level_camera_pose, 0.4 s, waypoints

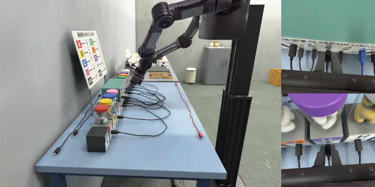R -67 418 1476, -54 84 3, 6 0 100, 13. L -84 362 1155, -54 84 3, 6 0 100, 13. Base. Camera 462, 0 31 95, 100 0 0
R483605619446584503506500600013 L479591539446584503506500600013 B500500500

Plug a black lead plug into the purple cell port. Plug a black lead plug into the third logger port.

R480604619445584503506500600000 L476590539446584503505500600000
